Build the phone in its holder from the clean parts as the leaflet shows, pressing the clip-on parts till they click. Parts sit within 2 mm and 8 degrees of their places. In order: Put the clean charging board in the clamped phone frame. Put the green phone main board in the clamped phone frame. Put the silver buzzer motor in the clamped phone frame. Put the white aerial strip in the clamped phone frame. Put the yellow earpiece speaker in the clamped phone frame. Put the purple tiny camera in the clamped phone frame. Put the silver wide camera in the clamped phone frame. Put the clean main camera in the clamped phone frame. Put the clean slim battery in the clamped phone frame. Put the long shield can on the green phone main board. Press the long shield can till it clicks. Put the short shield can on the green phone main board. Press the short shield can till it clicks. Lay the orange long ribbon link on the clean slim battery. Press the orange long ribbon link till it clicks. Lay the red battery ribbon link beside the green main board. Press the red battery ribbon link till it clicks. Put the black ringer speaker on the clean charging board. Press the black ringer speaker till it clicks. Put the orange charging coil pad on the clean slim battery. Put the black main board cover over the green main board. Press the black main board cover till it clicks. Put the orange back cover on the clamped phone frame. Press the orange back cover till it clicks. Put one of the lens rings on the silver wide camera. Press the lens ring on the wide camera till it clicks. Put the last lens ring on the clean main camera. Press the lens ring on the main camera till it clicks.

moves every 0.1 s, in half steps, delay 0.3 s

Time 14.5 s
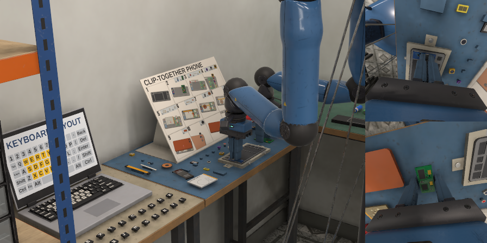C519 R573680697500600500437500423040e647624665 L543676648500600500423500564007e578624576

L501500503
hold
hold
L499502502
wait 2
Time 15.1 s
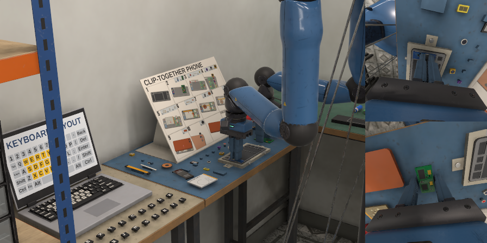C519 R573680697500600500437500423040e647624665 L544676648500600500423500563007e578624576

hold
R500502500500502500489 L499502502500500500505
hold
R500500500498500499500
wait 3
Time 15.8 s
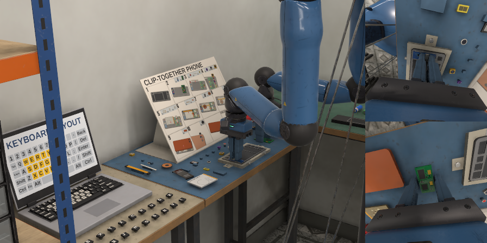C519 R573680696500600500436500423040e647624665 L544676648500600500423500563012e578624576

hold
R500502500500500500495
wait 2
L500492500500498500500
L500476500500496500500
R500496500 L482466497500486500500
R500484500 L447466491500470500500
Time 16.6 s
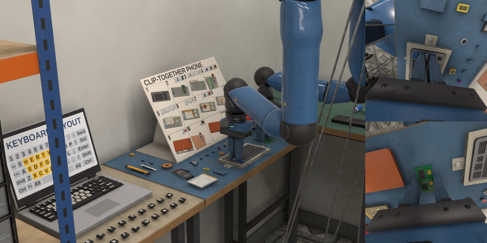C519 R574680697500600499436500423032e646624665 L544676648500600500423500563012e578624576

R496466494 L415474486500456500500
R491448485 L394486484500444500500
R480448466 L383496480500436500500
R464468435 L379500478499430502500
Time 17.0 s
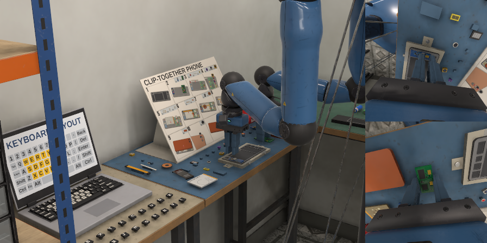C519 R574678697500600499436499423032e646624665 L538670647500600500416500554012e577624578

R455486416500498500500 L378500480499426502500
R452496411 L379500483500424500500
R456508419 L378500486500426500500
R461524432 L377498494500428500500
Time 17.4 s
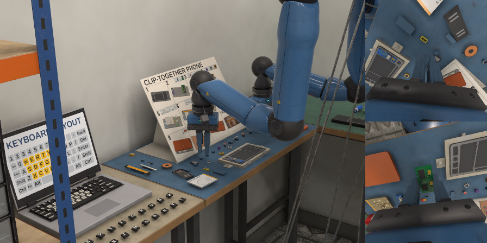C519 R568668686500600500436500423032e643625666 L511668642500600500400500502012e566624590

R474530453 L383502501499434502500
R489530478 L393510508499442502500
R498524495 L420516510499454502500
R502514501 L458524507499470502500
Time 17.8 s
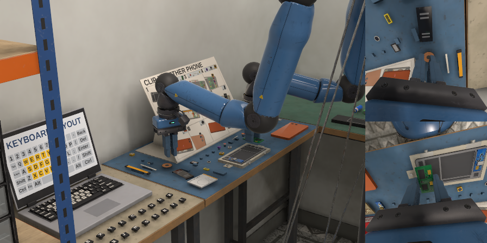C519 R559671670500600500437500422032e638624667 L484668640501600501414501449012e548619599

R502506501 L488522504499484502500
R502504501 L499512502
hold
L500500500
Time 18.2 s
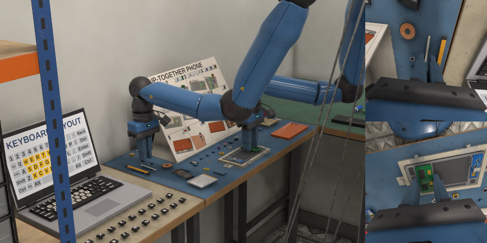C519 R558676668500600500437500422032e638624667 L470673641501600500433500426012e539615602

hold
R500500500
hold
hold
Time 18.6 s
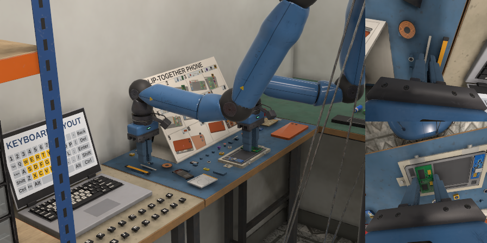C519 R558676668500600500437500422032e638624667 L470673641500600500433500425012e539615602

R501500498502500501500
hold
R498502499
R500504500
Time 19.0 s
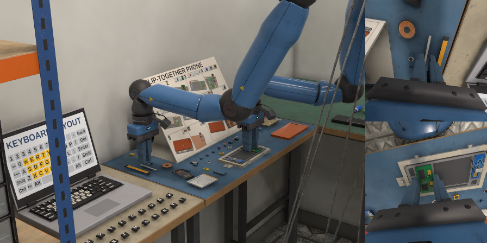C519 R558676668500600500437500422032e638624667 L469673641500600500433500425012e539615602

hold
R500504500
hold
hold
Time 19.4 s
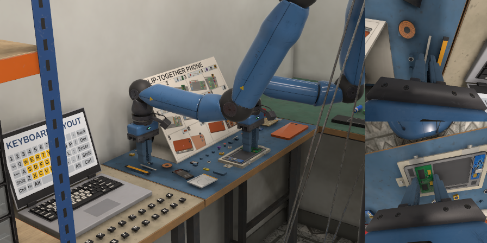C519 R558677668500600500437500422032e638624667 L469673641500600500433500425012e539615602

R502502501
R502500501
hold
hold
R500502500
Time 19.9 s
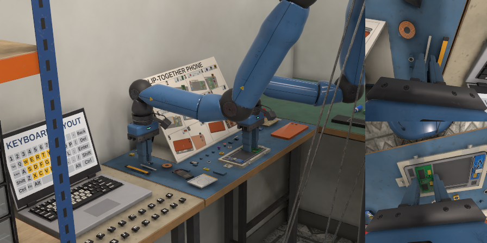C519 R558677668500600500437500422032e638624667 L469673641500600500433500425012e539615602

hold
hold
R500502500500500500510
R500502500500500500504
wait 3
R500502500
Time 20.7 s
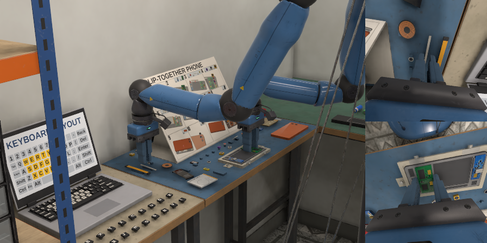C519 R558677668500600500437500422037e638624667 L470673641500600500433500425012e539615602

hold
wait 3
R500490500
R497476503500500500481
R481462514
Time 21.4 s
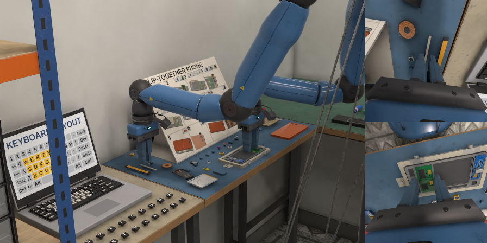C519 R558677668500600500437500422036e638624667 L470673641500600500433500425012e539615602

R460458529
R436470545
R422490557
R422506559
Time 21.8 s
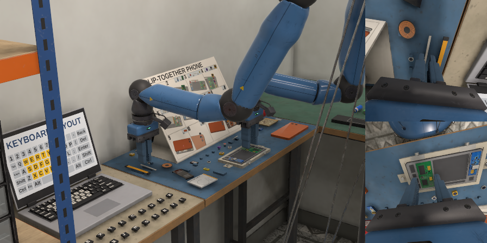C519 R555671670499600500437500422032e633624667 L470673641500600500433500425012e539615602

R432514550
R459520531
R485522511
R497514501
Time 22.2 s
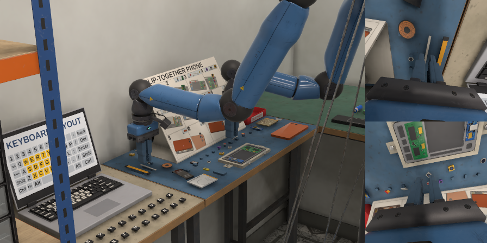C519 R539670682500600500437500422017e616621671 L469673641500600500433500425012e539615602

hold
R502500501
hold
R500500500
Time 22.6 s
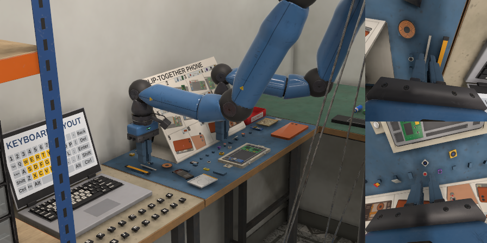C519 R535673685500600500437500422017e614620671 L470673641500600500433500425012e539615602

hold
R501502498
R500504500
R500510500
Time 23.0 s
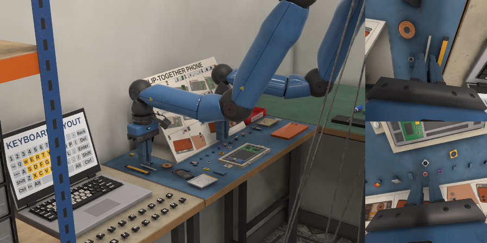C519 R535673685500600500437500422017e614620671 L469673641500600500433500425012e539615602

R500516500
R502518501
R502514501
hold
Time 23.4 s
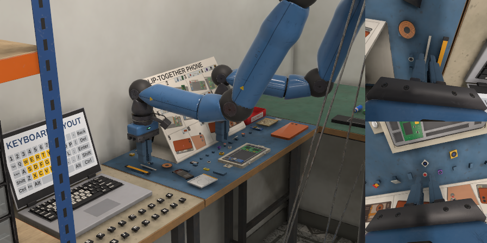C519 R535675685500600500437500422017e614620671 L469673641500600500433500425012e539615602

R500502500
hold
hold
hold
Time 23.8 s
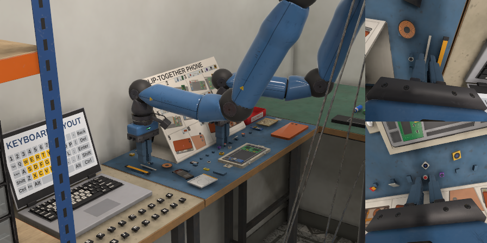C519 R535678685500600500437500422017e614620671 L469673641500600500433500425012e539615602

hold
hold
hold
R500498500
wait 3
R500500500498498499491
hold
R500500500500500500500
hold
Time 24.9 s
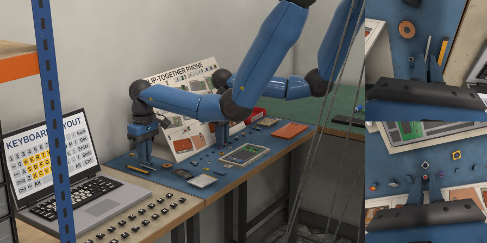C519 R535677685500600500437500422017e614620671 L469673641500600500433500425012e539615602

hold
R503498499500500500497
hold
R500500500
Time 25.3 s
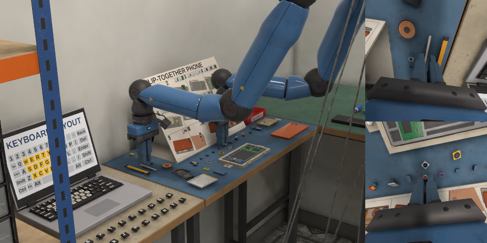C519 R535677685500600500437500422009e614620671 L469673641500600500433500425012e539615602

hold
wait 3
R500494500
R500482500
R501468492
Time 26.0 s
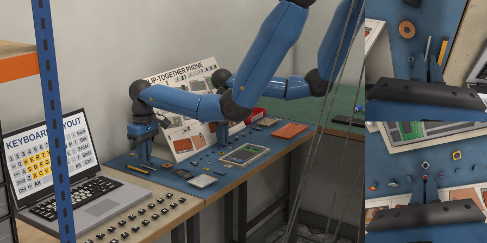C519 R535677685500600500437500422008e614620671 L469673641500600500433500425012e539615602

R500456478
R499458454
R498474426
R500492407
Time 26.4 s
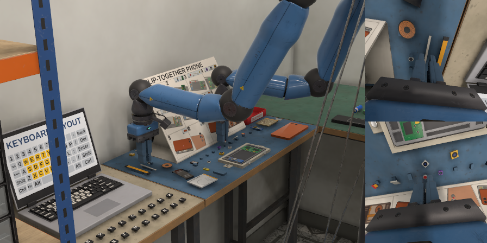C519 R535672684500600500437500422008e614620671 L469673641500600500433500425012e539615602

R497500402
R498510410500500500500
R498522428
R498530452
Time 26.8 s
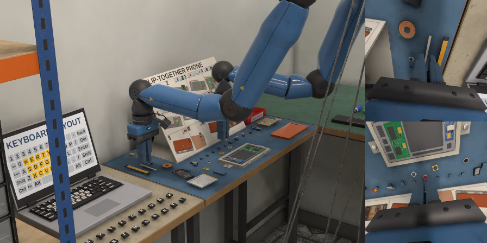C519 R535668667500600500437500422008e614620666 L469673641500600500433500425012e539615602

R498528478
R500522496
R502512501
R502506501
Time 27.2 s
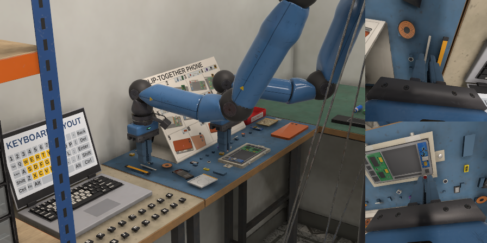C519 R535673653500600501437500422008e614620663 L469673641500600500433500425012e539615602

R500504500
hold
hold
R500500500
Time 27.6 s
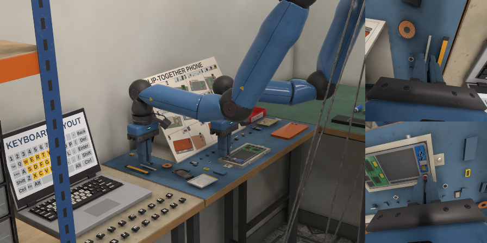C519 R535676653500600500437500422008e614620663 L469673641500600500433500425012e539615602

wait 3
R500500500 L500504500
R499502502 L500508500
R499502502502502501500 L503514499500498500500
R500504500 L503518499
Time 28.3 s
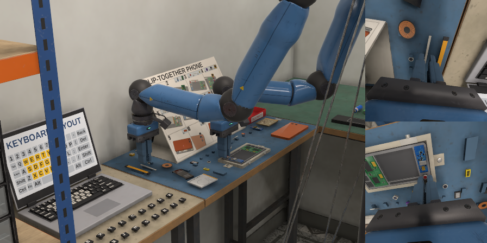C519 R535676653500600500437500422008e614620663 L469673641500600500433500425012e539615602

R500504500500500500500 L500516500
R502504501 L500510500
L500504500
hold
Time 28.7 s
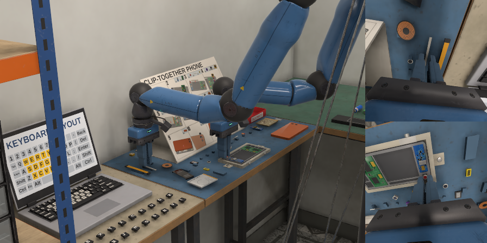C519 R534676653499600501437500423008e614620663 L470677641500600500434500425012e539615602

hold
R501502503
hold
hold
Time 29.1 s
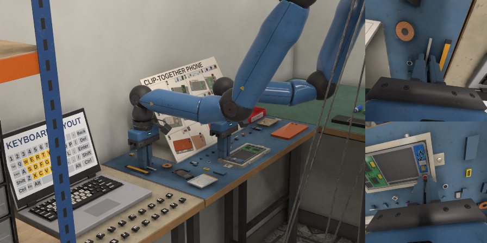C519 R534676653499600500437500422008e614620663 L470678641500600500434500425012e539615602

R499502502
R498502499
R499502497
R501502498
R503500499
R504500500
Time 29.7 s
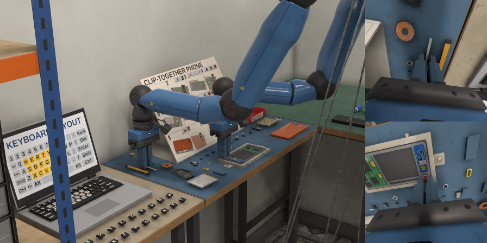C519 R534676653500600500437500422008e614620663 L470678641500600500434500425012e539615602

hold
R499502502
hold
hold
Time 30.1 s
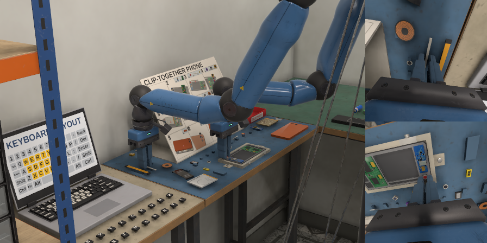C519 R535677653500600501437500422008e614620663 L470678641500600500434500425012e539615602

hold
hold
R500502500500500500505 L500502500
L500502500500500500488
hold
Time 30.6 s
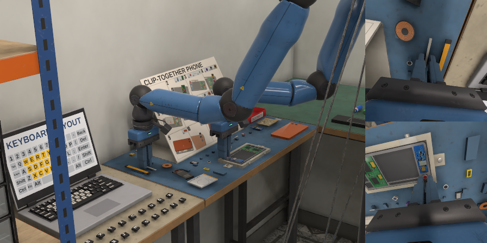C519 R534677653500600500437500422008e614620663 L470678641500600500434500425012e539615602

hold
hold
hold
hold
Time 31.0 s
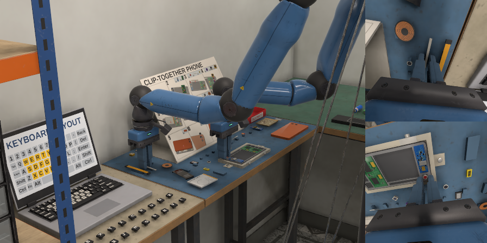C519 R534677653500600500437500422013e614620663 L470678641500600500434500425012e539615602

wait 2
R500498500
R500486500499498502500
R501470503499492502500
R505452513500474500500
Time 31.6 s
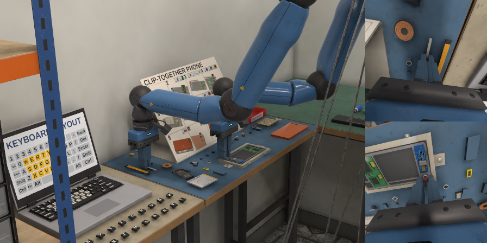C519 R534677653500600500437500422013e614620663 L469678641500600500435500424004e539615602

R514442530500454500500 L502498501
R524458557500438500500 L502486501500504500500
R534480579500428500500 L506470500500508500500
R541492589501418498500 L526448500500520500500
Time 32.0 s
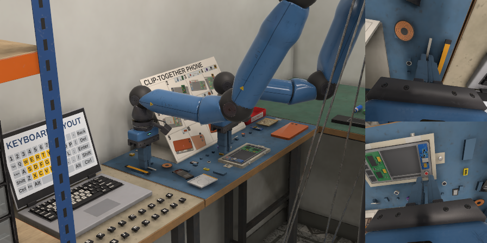C519 R535669655499600500449500414013e615620664 L469678641500600500435500424004e539615602

R544496587503410499500 L556446495500530500500
R541500584502406501500 L583466493500540500500
R538500581500406500500 L601488496501548498500
R535500582501408498500 L609500508501554498500
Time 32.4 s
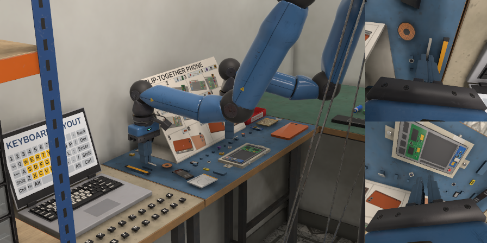C519 R542665673500600499503499400013e622622668 L473671641500600500427500432004e544617600

R535502584503408499500 L609502524500558500500
R538502585502410501500 L608502536498562499500
R539500588500414500500 L608502542498564499500
R538502585501422498500 L608500547501566498500
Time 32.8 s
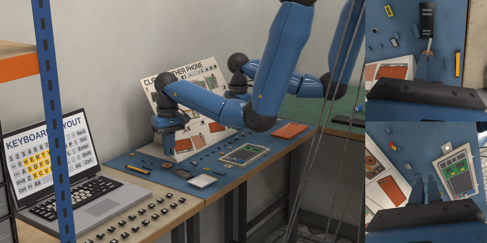C519 R551664691500600499567499426013e627623671 L495668642499600501407500463004e560623594

R533506577502432501500 L608500549501566498500
R523510555502450501500 L608502549501562498500
R512516529503468499500 L606504548501558498500
R504512510503484499500 L596512544501552498500
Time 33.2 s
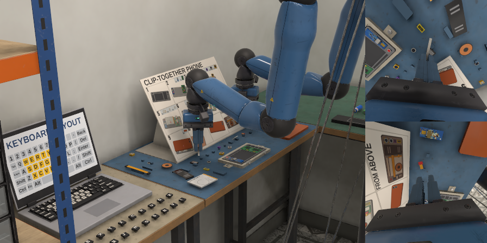C519 R559665709500600499598499479013e628623674 L519668652499600500401499512004e569624590

R501504503 L585522540500546500500
R500500500 L557528526500534500500
R500500500 L524530510501520498500
L506524502501508498500
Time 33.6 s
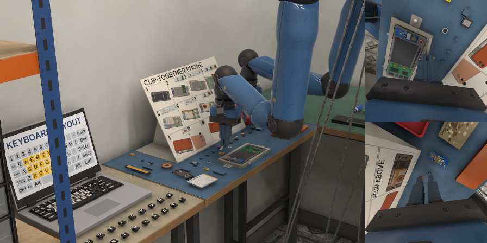C519 R562668715501600500600499500013e629623675 L541670662499600500414500552004e572624589

L500514500
L500506500
L500504500500500500500
hold
